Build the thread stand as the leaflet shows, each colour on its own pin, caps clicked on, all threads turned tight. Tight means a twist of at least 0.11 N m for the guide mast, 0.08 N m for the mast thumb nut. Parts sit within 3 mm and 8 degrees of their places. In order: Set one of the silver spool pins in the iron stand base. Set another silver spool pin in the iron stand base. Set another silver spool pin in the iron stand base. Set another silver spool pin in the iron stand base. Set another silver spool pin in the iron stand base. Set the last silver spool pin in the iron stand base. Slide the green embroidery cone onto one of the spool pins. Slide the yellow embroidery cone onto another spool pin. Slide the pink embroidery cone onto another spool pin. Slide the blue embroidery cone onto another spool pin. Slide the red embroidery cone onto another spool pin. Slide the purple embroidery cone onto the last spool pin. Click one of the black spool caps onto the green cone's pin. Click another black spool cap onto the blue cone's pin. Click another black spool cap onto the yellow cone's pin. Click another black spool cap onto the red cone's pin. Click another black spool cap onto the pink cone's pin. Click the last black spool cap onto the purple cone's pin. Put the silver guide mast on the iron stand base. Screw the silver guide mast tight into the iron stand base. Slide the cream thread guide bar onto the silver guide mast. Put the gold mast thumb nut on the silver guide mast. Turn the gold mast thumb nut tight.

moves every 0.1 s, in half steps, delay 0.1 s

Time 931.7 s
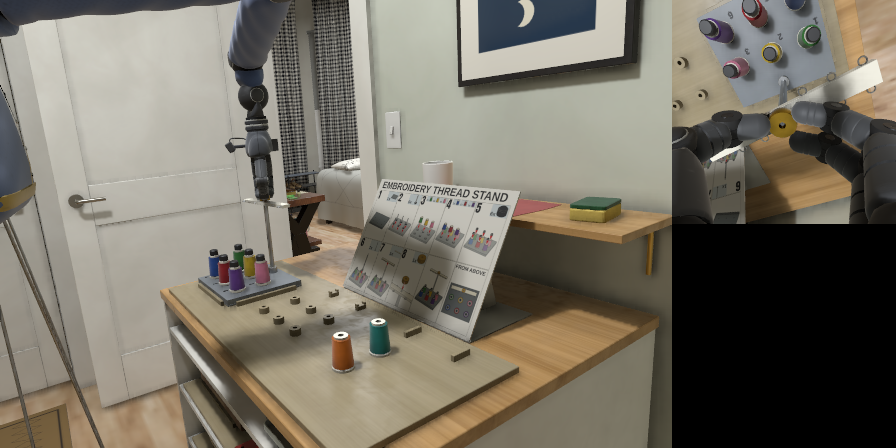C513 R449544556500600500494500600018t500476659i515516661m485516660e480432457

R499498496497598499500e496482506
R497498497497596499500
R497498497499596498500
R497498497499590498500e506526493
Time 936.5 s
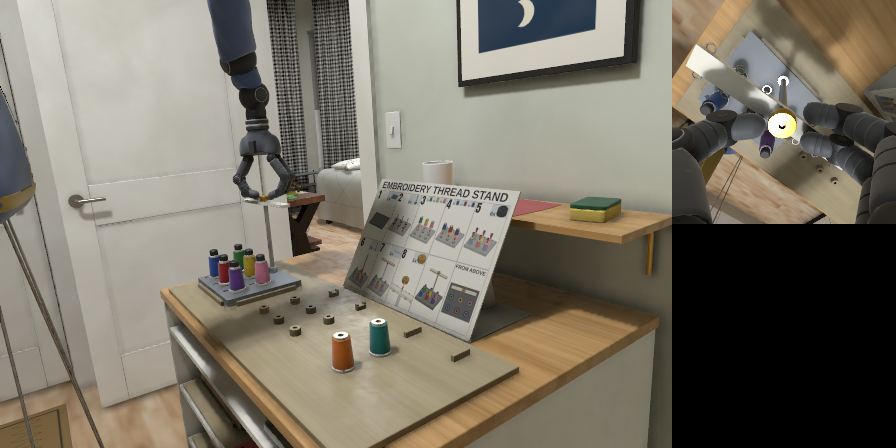C513 R449544556500600500599500484032t500472659i515526660m485527660e451377479

R498498501500392500500
R498496501500406500500e462478530
R498498501501444502500
hold
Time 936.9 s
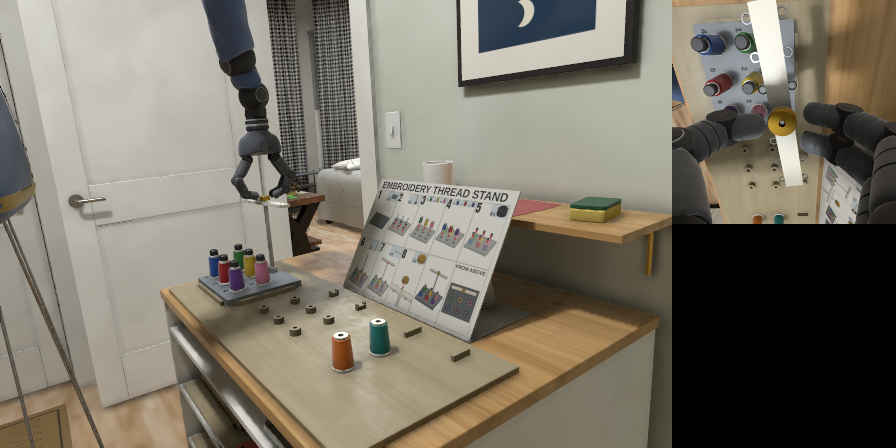C513 R449544556501600500585500552032t500472659i515526660m485527660e442371485

hold
hold
R496498500t500506500i500494500m500494500e508510499
R496500500499500498500t500505500i500496500m500496500e515514494
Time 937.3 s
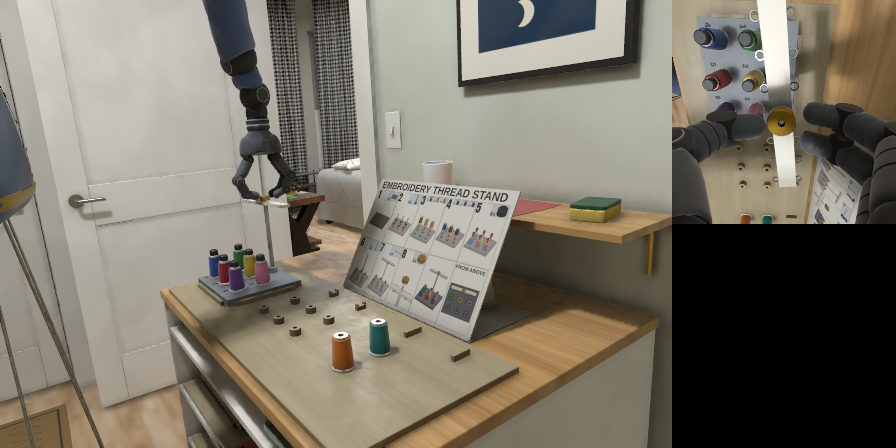C513 R449544556500600500584500554032t500472659i515526660m485527660e441371485

Rt500504498i500497499m500497499
Rt500507496i500495497m500495497
Rt500512493i500491495m500491495
Rt500512494i500491496m500491496
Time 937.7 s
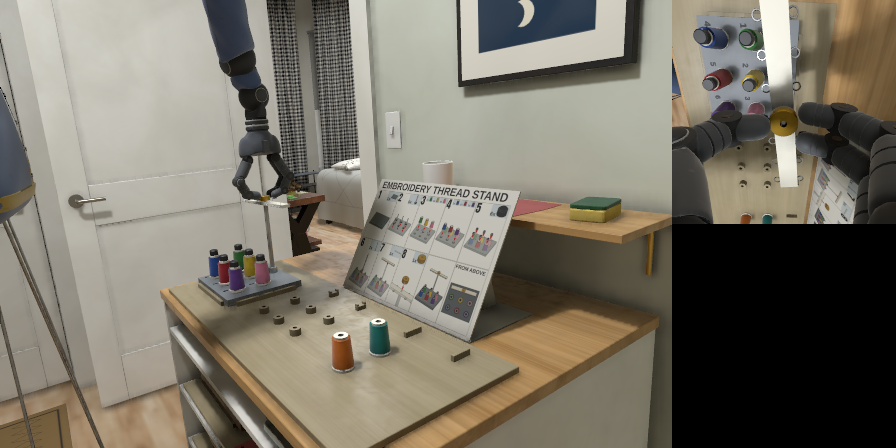C513 R449544556500600500584500554021t500477657i515521658m485521658e443372484

Rt500513494i500491497m500491497
Ri500490496
Rt500513494i500489496m500493498
R499500503500506500500t500514493m500492497e513512495
R499500503500538500500i500488495e535528480
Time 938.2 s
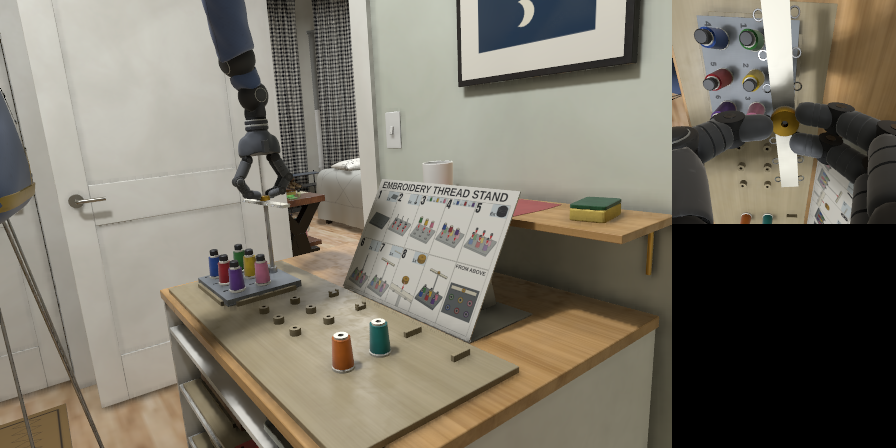C513 R448544556500600500584500554017t500479657i515519659m485516657e442372484

R499500503500572500500
R499500503500588500500
R499500503500590500500e527526487
R500500504499592498500
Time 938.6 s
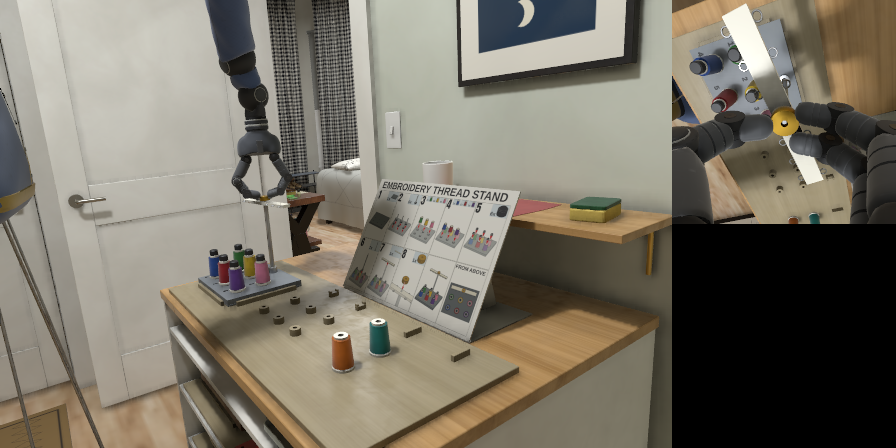C513 R448544556500600500599500516016t500479658i515519659m485516658e450377479

R500500504499598498500
R501500504500604500500t500513493i500490495m500493497e538540476
R501502502500608500500
R501500502499610498500t500513494m500494497
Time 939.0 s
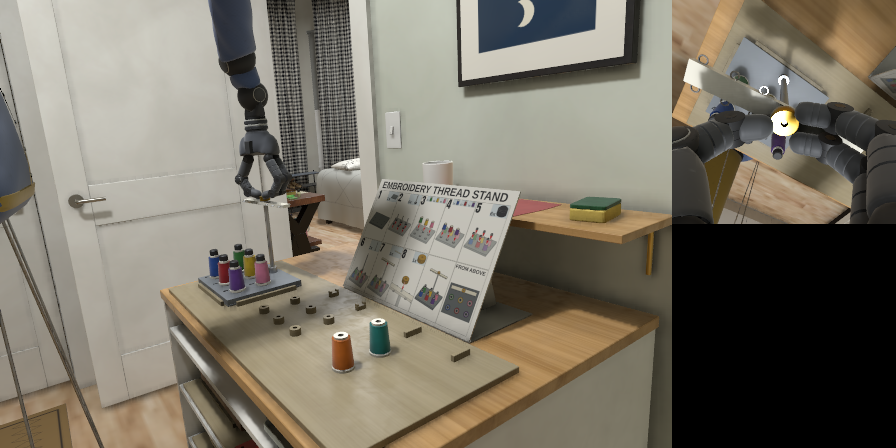C513 R448544556500600500586500449016t500479658i515519659m485516658e455382475

R503500501499610498500
R503500501499610498500e534544478
R503502501499608498500t500512494
R503502501499608498500
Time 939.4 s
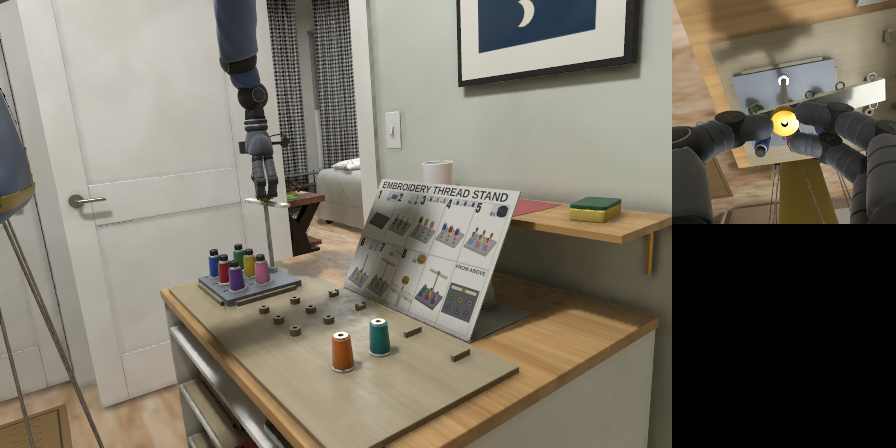C513 R448544556500600500526500403016t500479658i515519660m485516658e463390470

R502500499500606500500e529544480
R501502497500606500500
R501502497499604498500
R501500497499604498500e522544485
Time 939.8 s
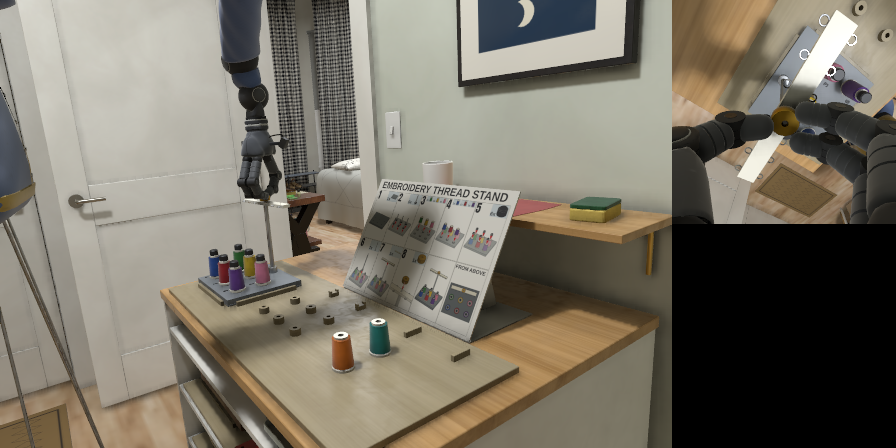C513 R448544556500600500452500412016t500479658i515519660m485516658e468398466

R500500496499604498500
R500500496499604498500
R499500496499604498500e519544488
R499500496499604498500
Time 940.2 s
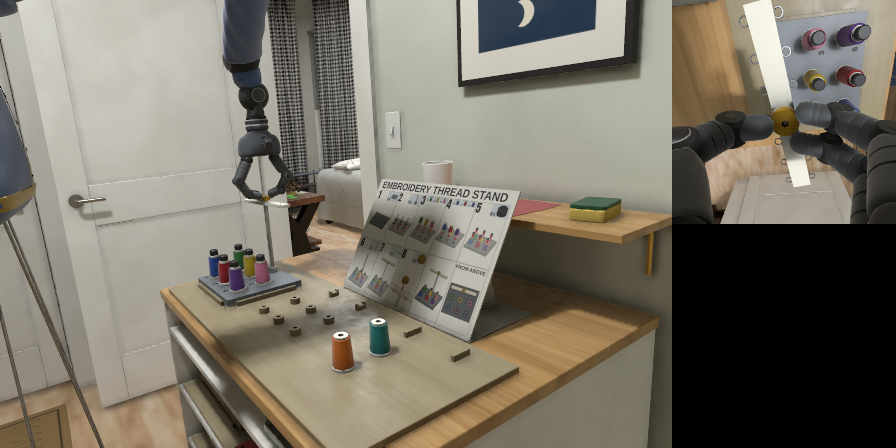C513 R449544556500600500405500468016t500479658i515519660m485517658e473407463

R499500496499604498500e515538490
R497500497500604500500
R497500497500604500500e513540490
R497500497499604498500
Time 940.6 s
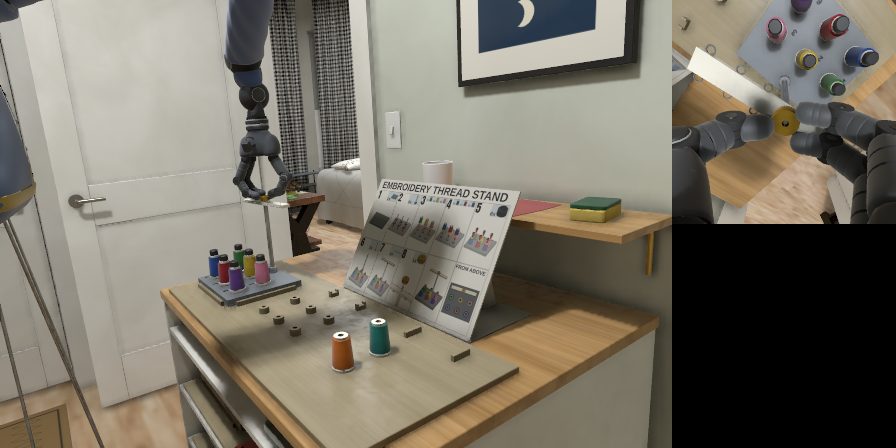C513 R449544556500600500408500540016t500479658i515519660m485517658e476414460

R495500498499602498500
R495500498499602498500e509536494
R496500500499604498500
R496500500499604498500
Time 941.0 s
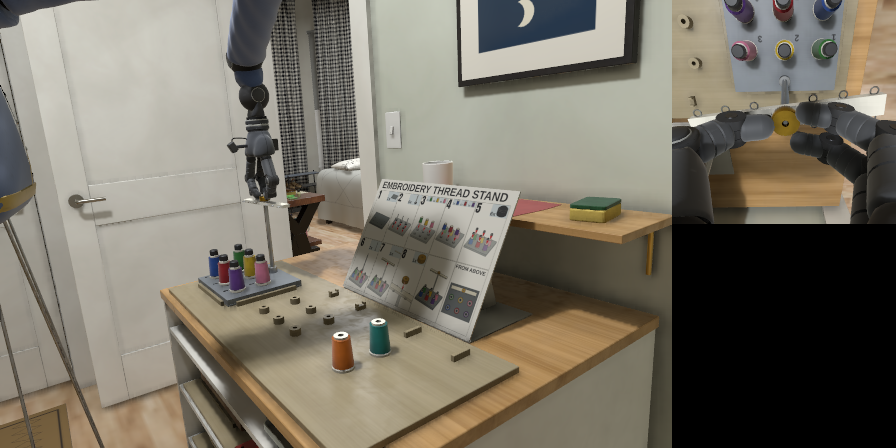C513 R449544556500600500459500591016t500480658i515520660m485517658e478421458

R496500500500604500500e509538494
R496500501500604500500
R496500501498592501500e503526501
R496500501497566499500
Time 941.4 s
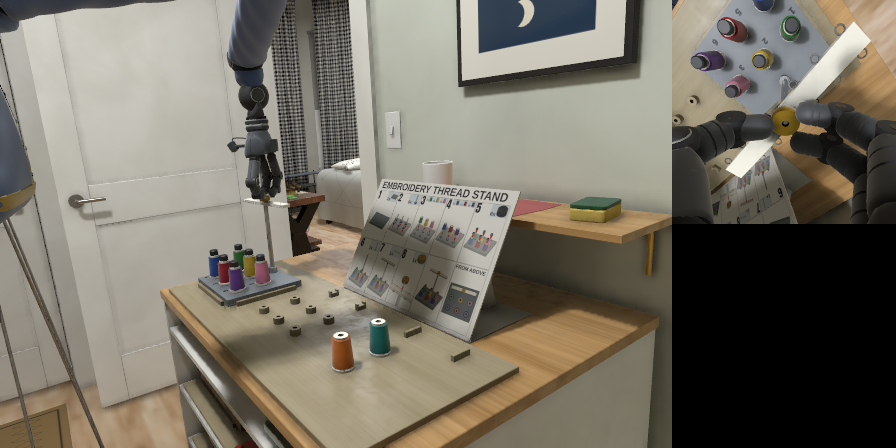C513 R449544556500600501533499594016t500479658i515519660m485517658e480428457

R496500501499544498500
R496500501500534500500
R498500501500532500500
R499500503500532500500
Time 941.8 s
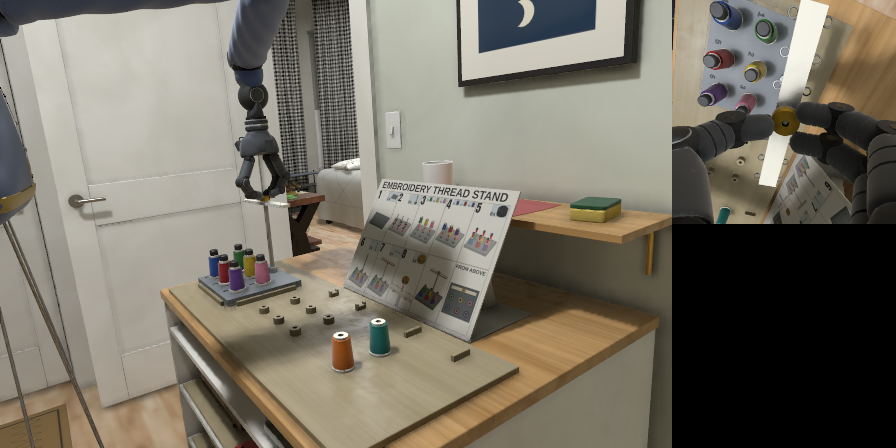C513 R449544555500600500566500575016t500479658i515519660m485517658e480431456

R497500503499532498500
R499500503499520498500
R499500503500508500500t500510495
hold
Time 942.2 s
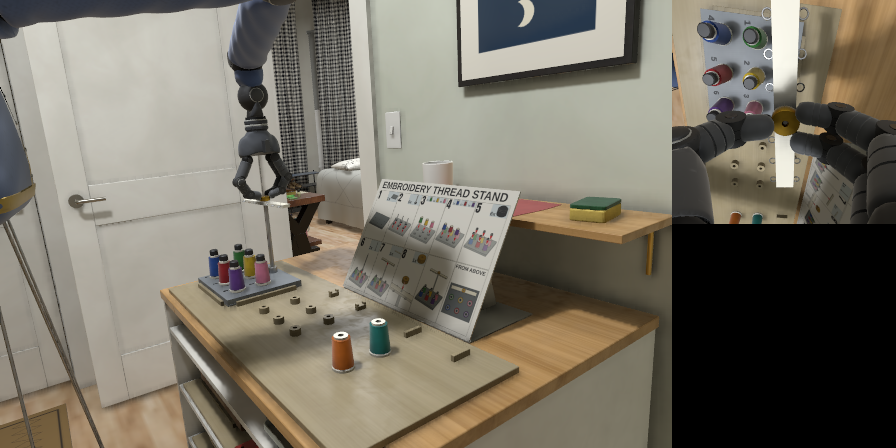C513 R449544555501600500580499559016t500479658i515519660m485517658e480433456

hold
R498498501t500506497i500494497m500496498e496484506
Rt500501500i500499500m500499500e496478506
R496496501t500499500i500501500m500501500
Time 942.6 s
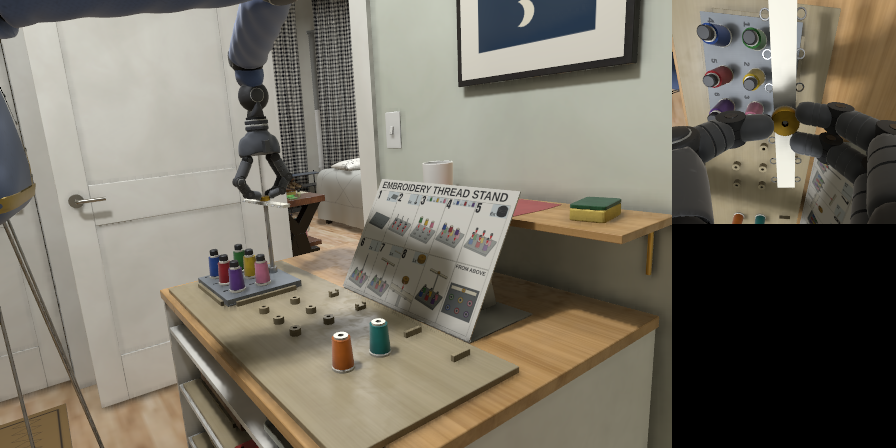C513 R449544555500600500581500559016t500479658i515519660m485517658e480432456

Rt500497500i500503500m500503500
Rt500496500i500505500m500505500
R498498501t500493501i500506500m500507501
Rt500495500m500507501
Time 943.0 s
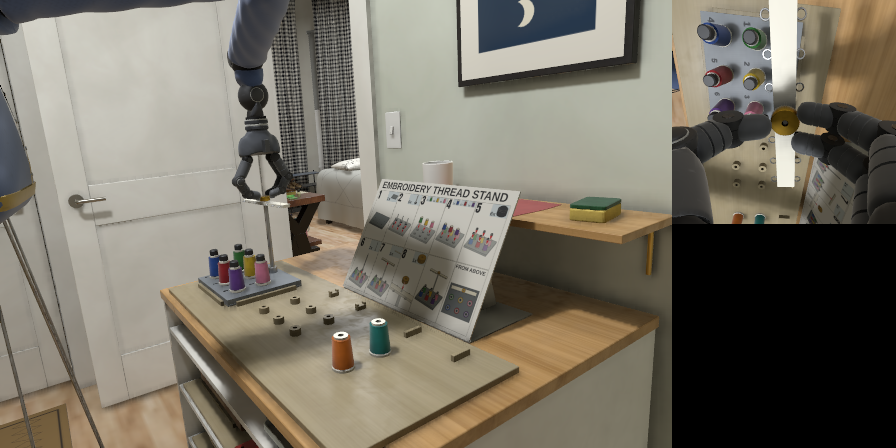C513 R449544555500600500581500559021t500476658i515522660m485519658e480430456

R496498501500494500500t500497500m500505501e497490503
R496498501500464500500m500503501e492468507
R496496500500434500500
R496496501500414500500
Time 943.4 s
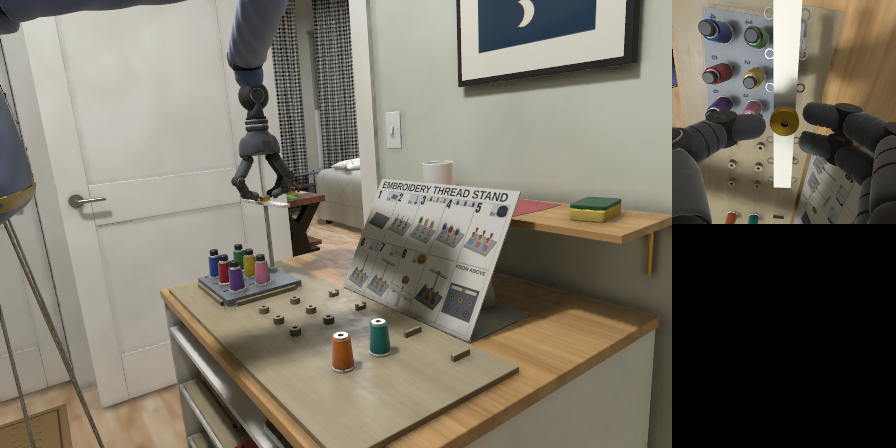C513 R449544556500600500574500567032t500472658i515526660m485525659e479427457

R498498501500404500500e491470510
R498498501500398500500
R498498501500398500500
R498498501500398500500e492474507
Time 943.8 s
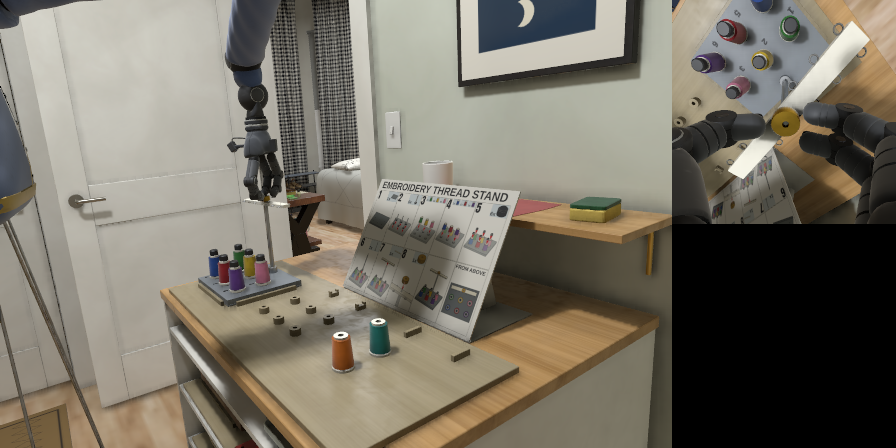C513 R449544556501600500517500599032t500472659i515526660m485526660e478420459

R498498501498398501500
R496496501498400501500e487464511
R496498501501404502500
R496498501501408502500e496490501
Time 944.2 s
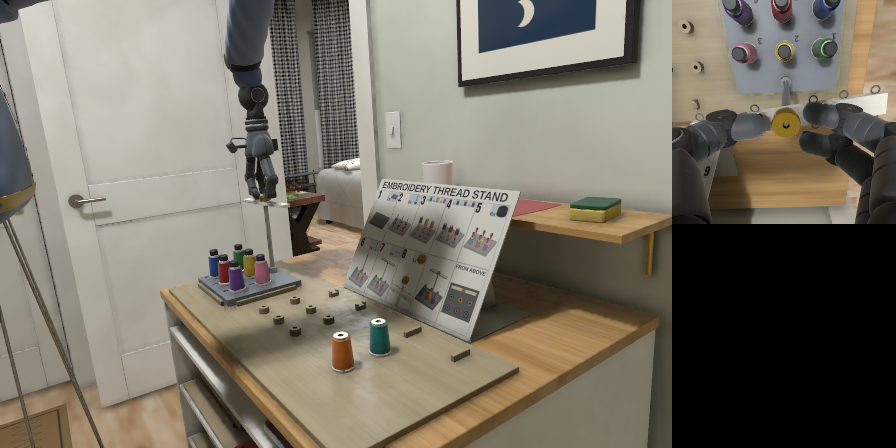C513 R449544556501600500447501584032t500472659i515526660m485526660e475413461

R498498501500406500500
R498498501500402500500
R498496501500398500500e485468512
R496496501500398500500
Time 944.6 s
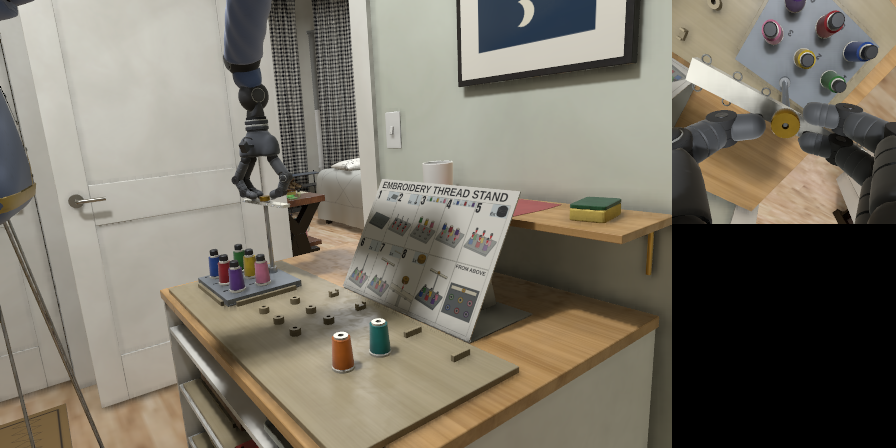C513 R449544556500600500405500531032t500472659i515526660m485526660e474409462

R496498501500398500500e482464516
R496498501501398502500
R498496501501398502500
R498498501500398500500e479466517
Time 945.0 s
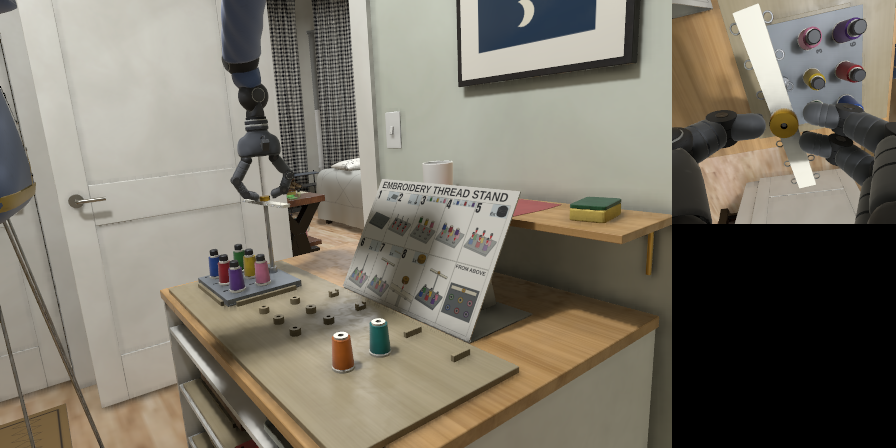C513 R449544556500600500409500458032t500472659i515526660m485526660e470401465

R498498501500396500500
R496496501500396500500e474462521
R496496501500394500500
R498496501500394500500e470464523
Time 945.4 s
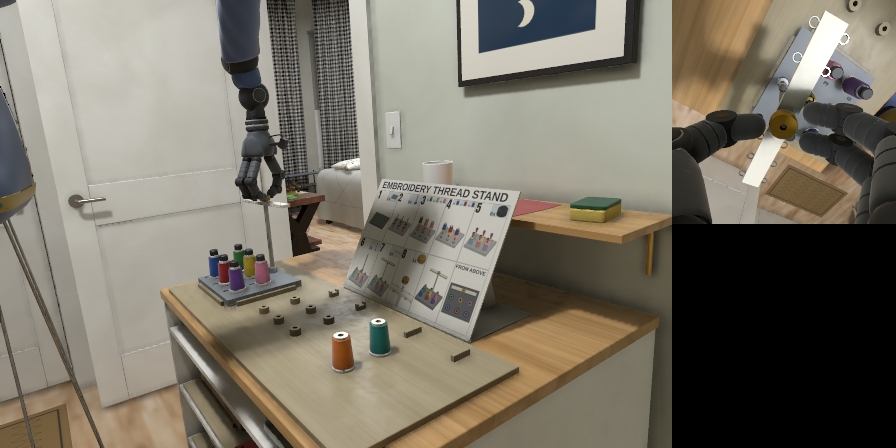C513 R449544556500600500462500408032t500472659i515526660m485526660e465393469

R498498501501392502500
R498498501501392502500e468466523
R498498501500392500500
R498496501500394500500
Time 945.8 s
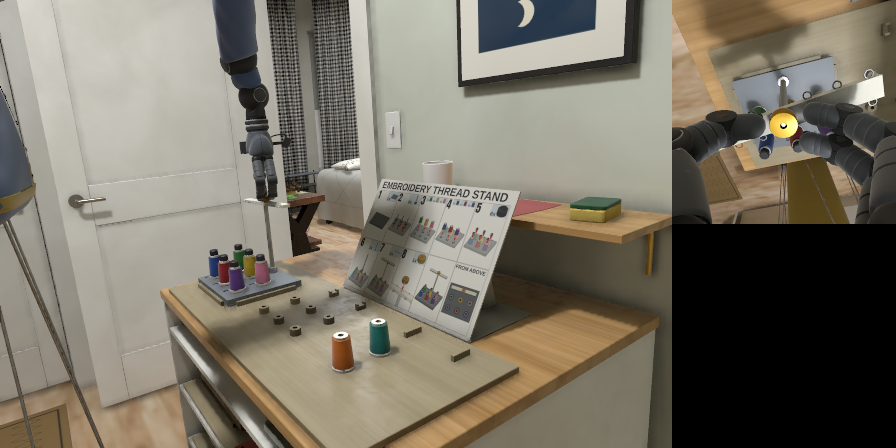C513 R449544556500600500538500407032t500472659i515526660m485526660e458384473

R496496501501394502500
R496498501501394502500e462470530
R498498501500392500500
R498496501500392500500
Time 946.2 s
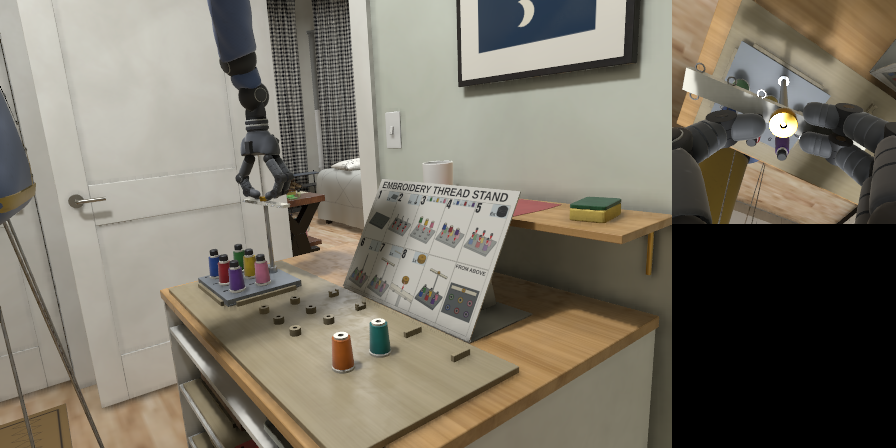C513 R449544556500600500592500461032t500472659i515526660m485526660e450377479

R496496501500392500500
R496498501501394502500
R498498501500414500500e464484529
R498498501500454500500
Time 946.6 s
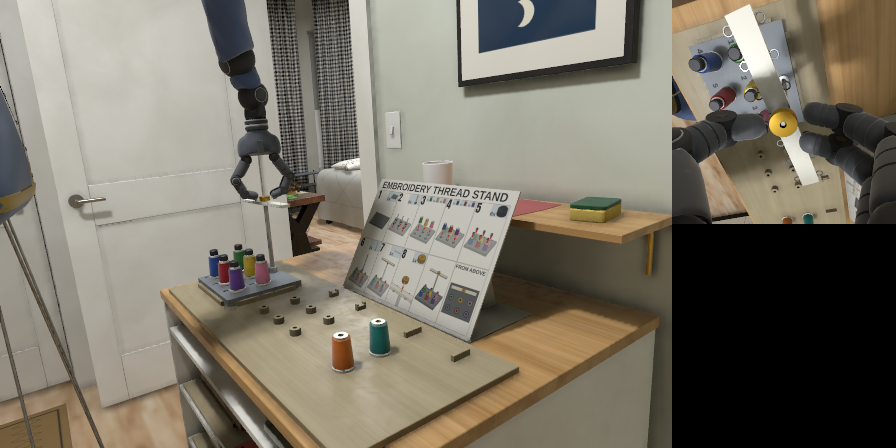C513 R448544556500600500593500537032t500472659i515526660m485526660e441371485

R498496501500486500500
hold
R498498501
R496500501t500509500i500493500m500493500
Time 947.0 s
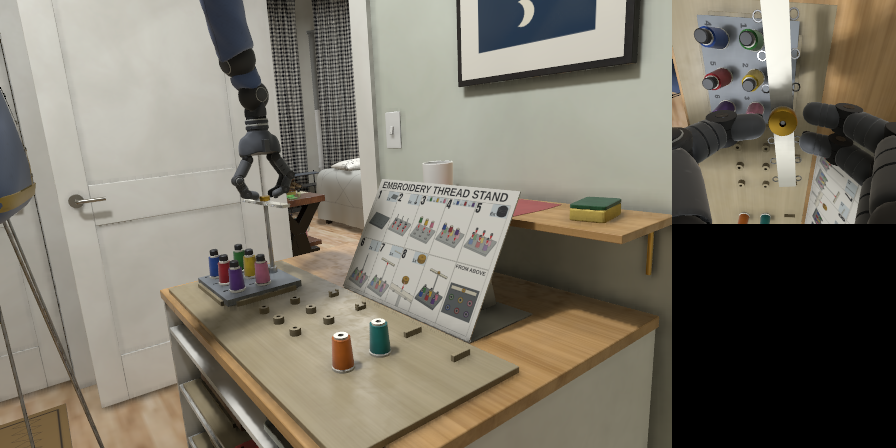C513 R449544556500600500583500555032t500472659i515526660m485526660e438369487

R496502501t500503500i500499500m500499500e516514496
Rt500507498i500496499m500496499e520516492
Rt500509495i500494497m500494497
Rt500514493i500490495m500490495
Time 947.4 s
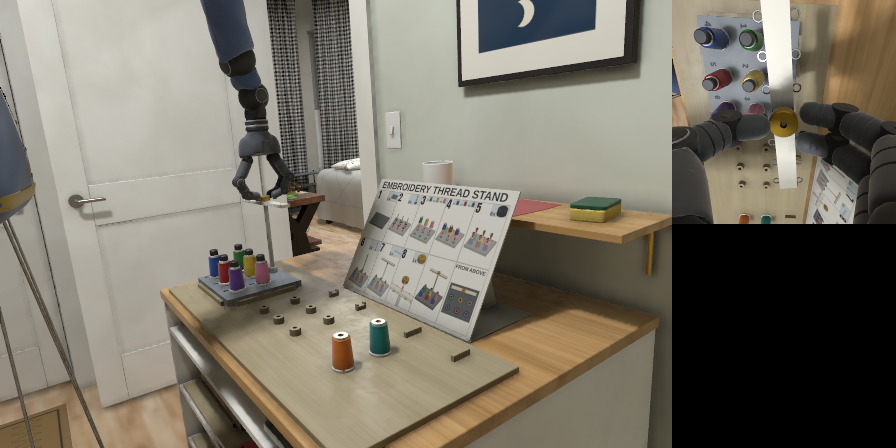C513 R449544556500600500583500555025t500476658i515523660m485523660e440370486

hold
R500498504500500500500t500513494i500491497m500493498
Rm500492498
Rt500514493i500490496
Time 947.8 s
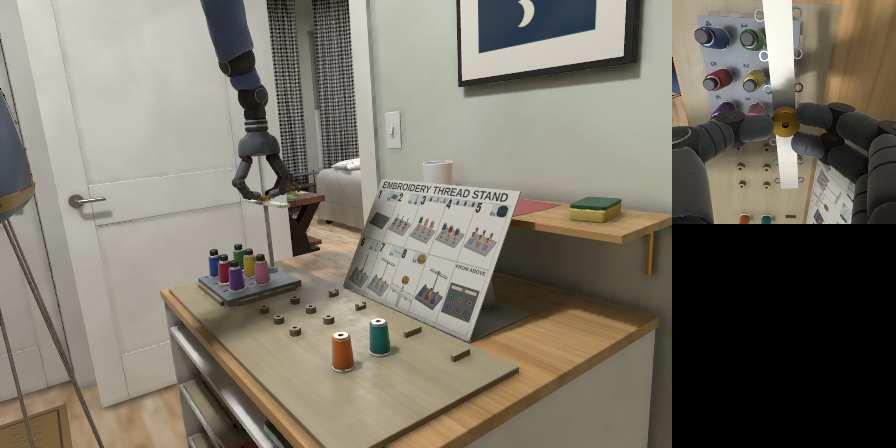C513 R448544556500600500583500555017t500479657i515519658m485518658e440370486

Rm500492497
R499500503500518500500e523518489
R499500503500552500500
R501500502500582500500
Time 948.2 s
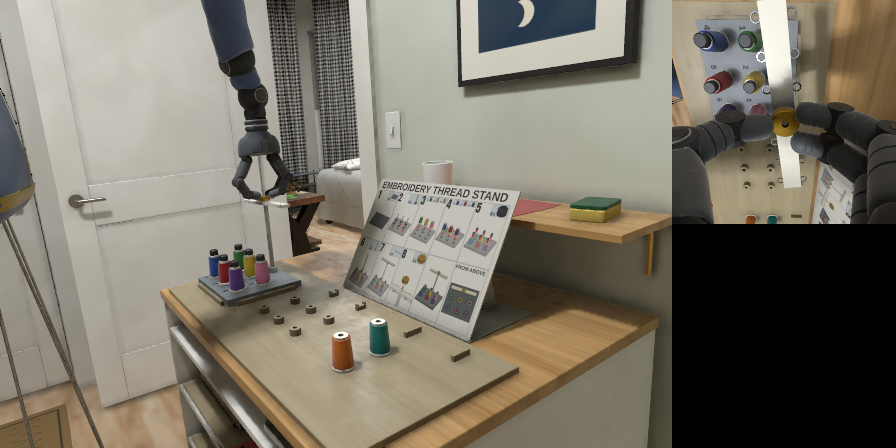C513 R448544556500600500588500547017t500479658i515519659m485517658e441371485

R501500502500598500500
R499502503499606498500e557552465
R499502503499608498500e570568455
R501502502500606500500
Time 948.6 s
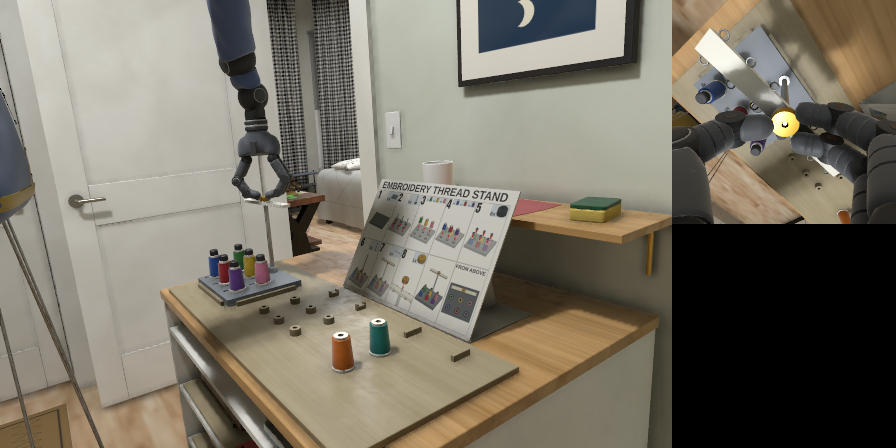C513 R448544556500600500598500480017t500479658i515519659m485517658e451378478

R501502502500606500500
R501502502499608498500
R500502500499608498500
R500502500500608500500t500513493m500493496e531546479
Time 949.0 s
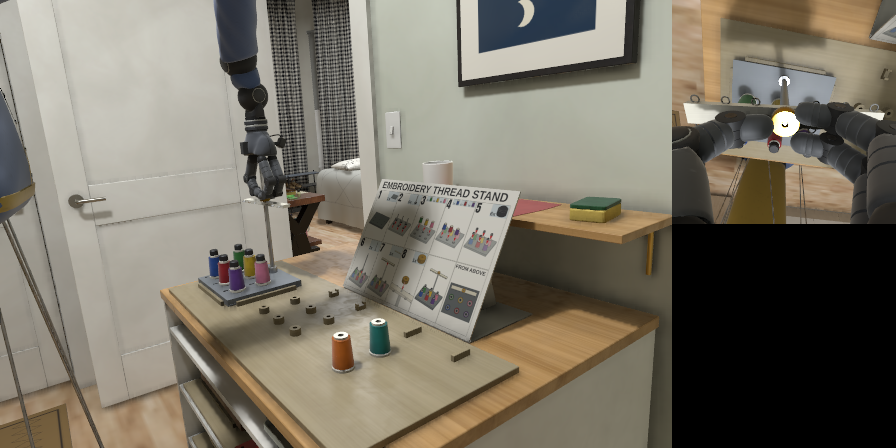C513 R448544556500600500557500418017t500479658i515519659m485517658e462389471

R502502499500608500500
R501500497498608501500
R499500498497606499500e526546485
R499500498499606498500
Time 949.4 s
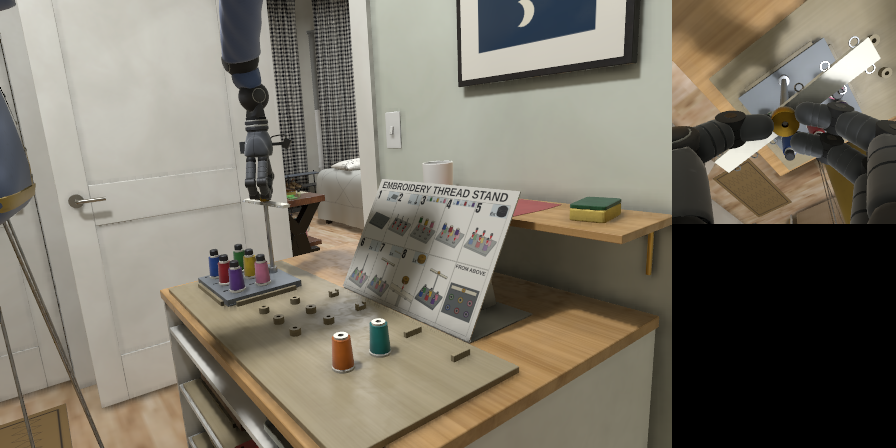C513 R448544556499600500484500401017t500479658i515519659m485517658e468398466

R499500496499604498500e522542485
R499500496500604500500
R499500496499604498500e517542489
R499500496497604499500
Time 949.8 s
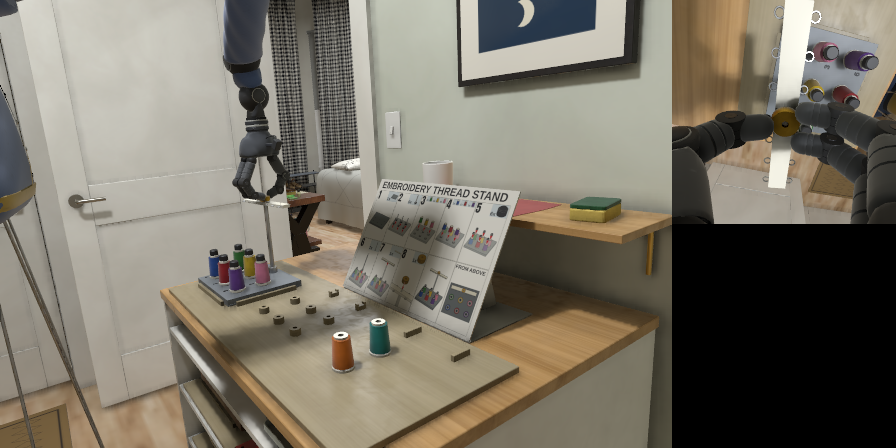C513 R449544556500600501421500439017t500479658i515519659m485518658e472406463

R497500497497600499500e515538490
R497500497500594500500e509522494
R496500495499594498500e507516495
R496500495499598498500
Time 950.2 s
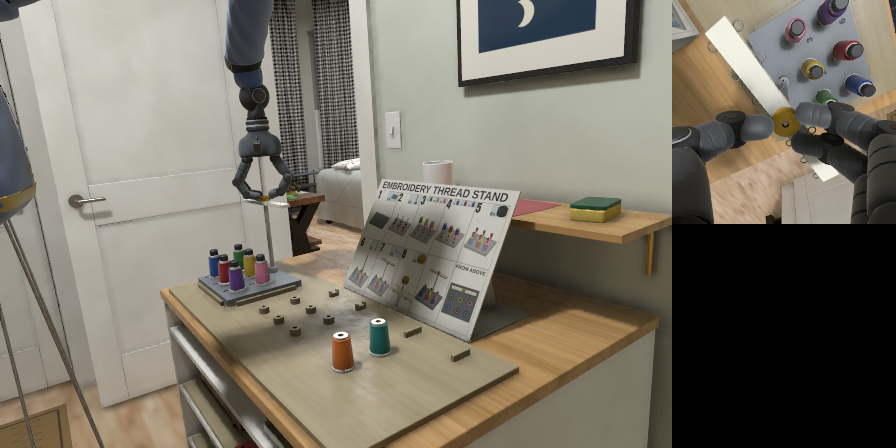C513 R449544556500600500400500504017t500480658i515519659m485518658e475412461

R494500496500602500500e512536491
R495500498500602500500
R495500498497602499500
R495500498497604499500
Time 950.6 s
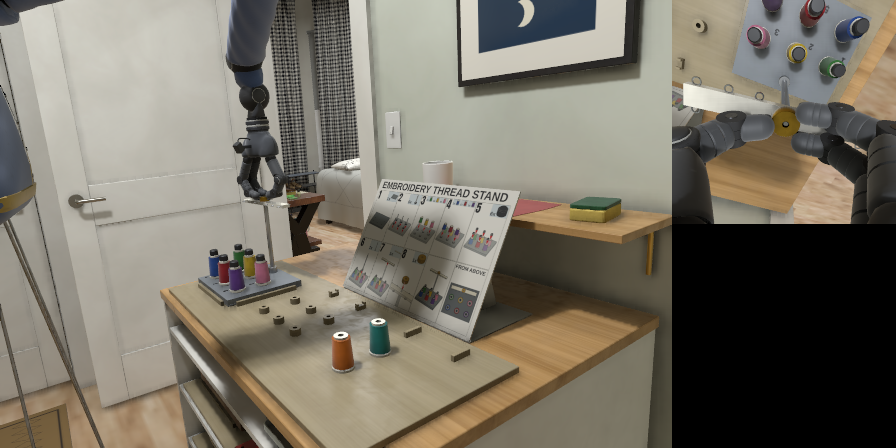C513 R449544556500600501428500569017t500480658i515520659m485518658e477417459

R495500498499604498500e509536494
R495500498499604498500
R496500500499602498500
R496500500500602500500e507534495
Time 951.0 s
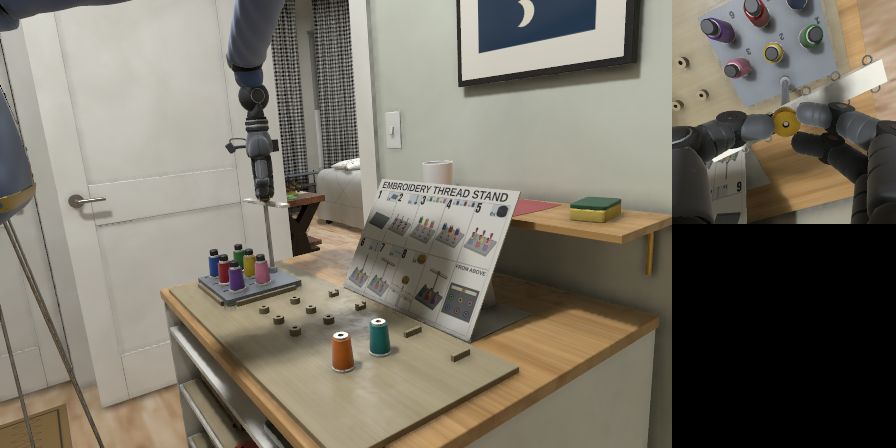C513 R449544555500600500494500600017t500480658i515520659m485518658e479424457

R496500500500602500500
R496500501497602499500
R496500501497600499500e504530499
R496498501499574498500
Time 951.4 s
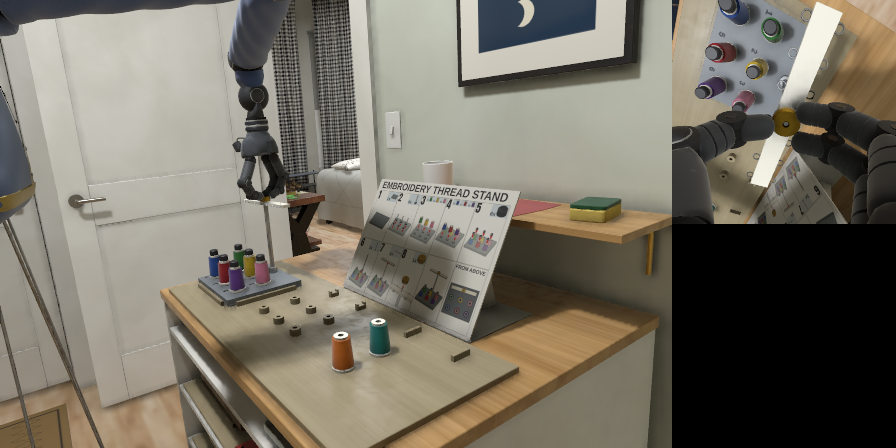C513 R449544555500600500562500578017t500480658i515520659m485518658e480431456

R498498501500534500500
hold
Rt500510494i500490495m500493497
Ri500491495
R498498501t500505498i500496498m500497499e499494503
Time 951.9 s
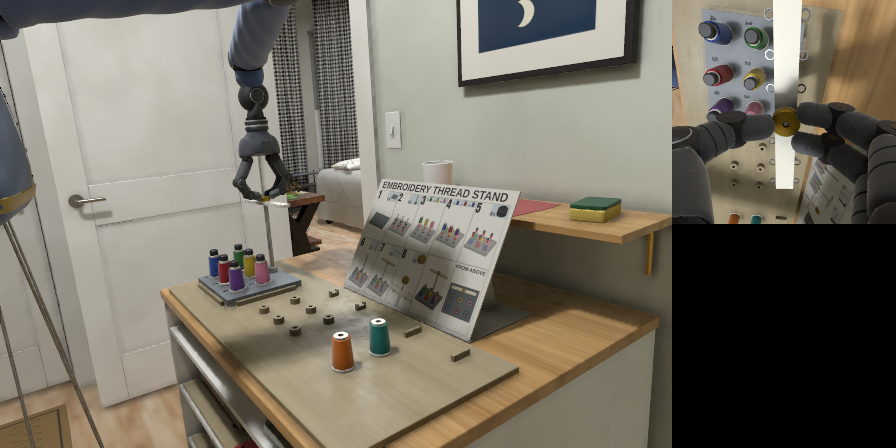C513 R449544555500600500579500561017t500480658i515520659m485518658e481433456

Rt500499500i500501500m500501500e497482503
R498496501t500498500i500502500m500502500
Rt500497500i500503500m500504500
Rt500496500i500505500m500505500
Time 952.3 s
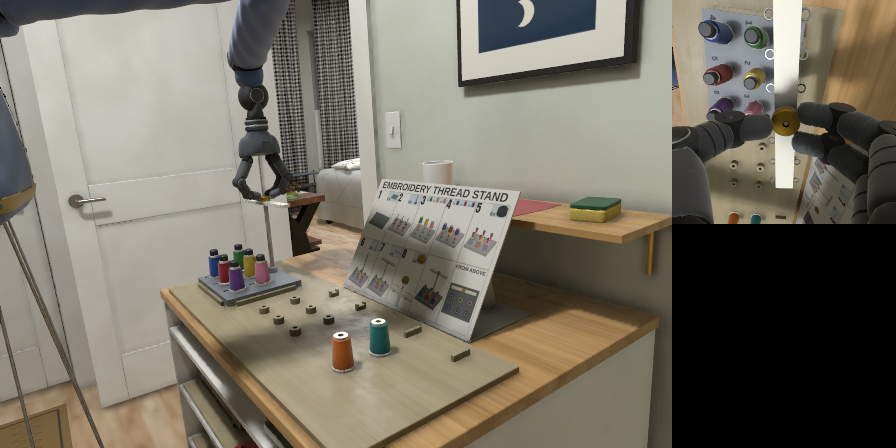C513 R449544555500600500579500561019t500478658i515521659m485519658e480431456

Rt500493501m500506501
Rt500495500i500504501
R494498500t500497500m500503501
R494498500500476500500m500502501e496478506
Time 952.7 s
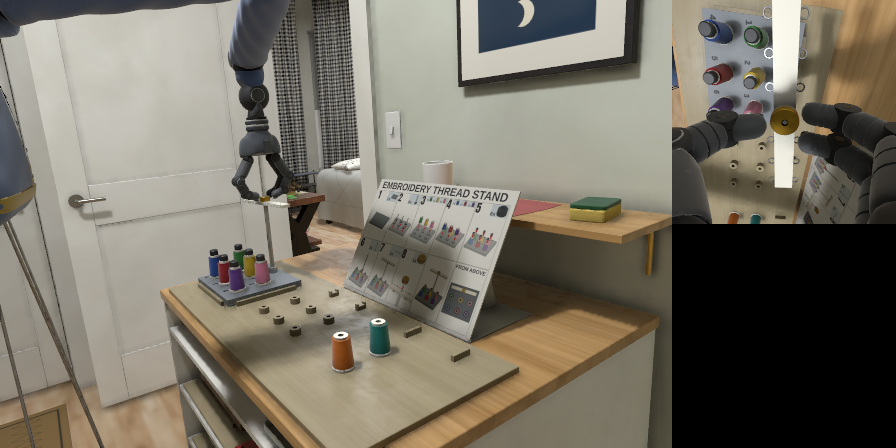C513 R449544555500600500579500561031t500472659i515525660m485525659e480431456

R496498501500442500500
R499496503500418500500e492462507
R498500501500406500500
R498496501500402500500
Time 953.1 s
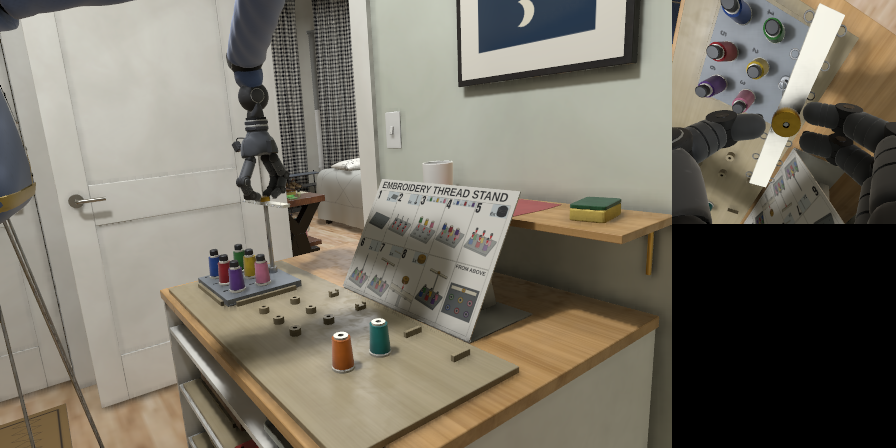C513 R449544556500600500546500589032t500472658i515526660m485526660e479425458

R498496501500400500500e493472505
R498498501501398502500
R498498501501398502500e490468508
R496498501500398500500
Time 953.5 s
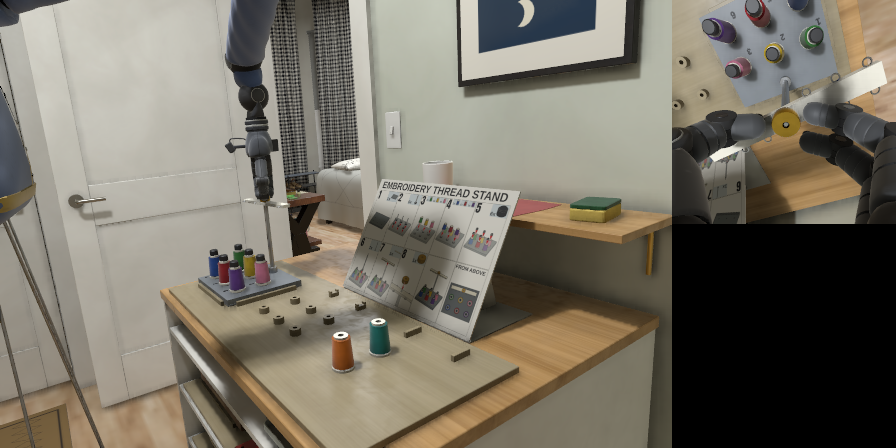C513 R449544555500600500475500597032t500472658i515526660m485526660e477418459

R496496501500402500500
R496498501500408500500
R498498501501408502500
R498496501501404502500
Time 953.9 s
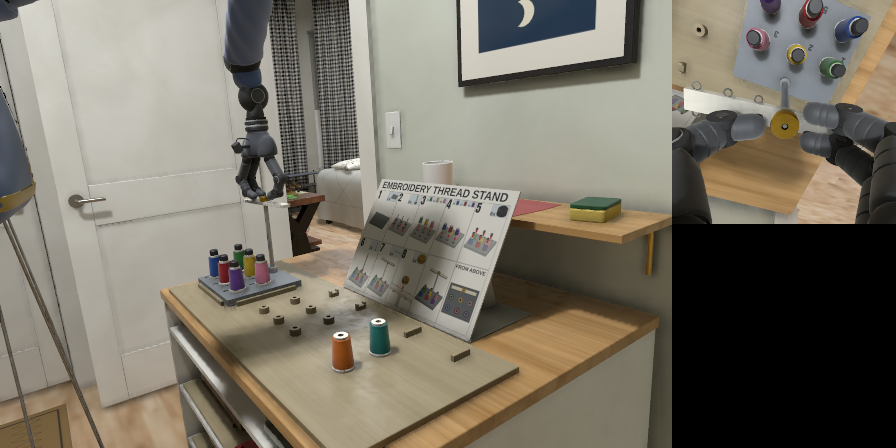C513 R449544556500600500418500558032t500472658i515526660m485526660e475412461

R498498501500400500500
R496498501500398500500
R496498501500398500500e484468513
R496498501501400502500
